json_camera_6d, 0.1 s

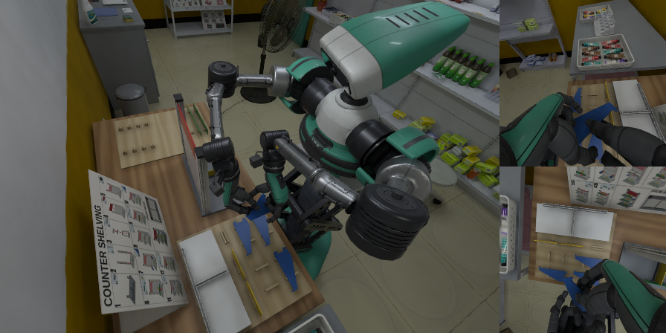R 14 124 680, 79 49 37, -61 57 56, 0, tips 15 41 124, 24 53 125, 7 54 125, -10 43 56, -22 42 51. L 31 131 701, -51 64 57, -68 -71 18, 47, tips 15 -5 123, 15 -89 124, 6 -44 74, -10 -40 66, -22 -39 60. Base. Camera 1582, 9 -66 -75
{"right": {"position": [0.014, 0.124, 0.680], "rotation": [-0.064, 0.664, -0.745, -0.610, 0.565, 0.556], "gripper": 0.000, "thumb": [0.015, 0.041, 0.124], "index": [0.024, 0.053, 0.125], "middle": [0.007, 0.054, 0.125], "ring": [-0.010, 0.043, 0.056], "little": [-0.022, 0.042, 0.051]}, "left": {"position": [0.031, 0.131, 0.701], "rotation": [-0.516, 0.296, -0.804, -0.685, -0.706, 0.179], "gripper": 0.047, "thumb": [0.015, -0.005, 0.123], "index": [0.015, -0.089, 0.124], "middle": [0.006, -0.044, 0.074], "ring": [-0.010, -0.040, 0.066], "little": [-0.022, -0.039, 0.060]}, "base": [0.000, 0.000, 0.000]}

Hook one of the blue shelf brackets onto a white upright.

{"right": {"position": [0.014, 0.123, 0.679], "rotation": [-0.064, 0.665, -0.745, -0.609, 0.565, 0.557], "gripper": 0.000, "thumb": [0.017, 0.058, 0.117], "index": [0.022, 0.045, 0.122], "middle": [0.005, 0.045, 0.121], "ring": [-0.010, 0.043, 0.056], "little": [-0.021, 0.042, 0.051]}, "left": {"position": [0.036, 0.124, 0.695], "rotation": [-0.516, 0.296, -0.804, -0.685, -0.706, 0.179], "gripper": 0.047, "thumb": [0.015, -0.005, 0.123], "index": [0.014, -0.090, 0.124], "middle": [0.006, -0.044, 0.074], "ring": [-0.010, -0.040, 0.066], "little": [-0.021, -0.039, 0.060]}, "base": [0.000, 0.000, 0.000]}
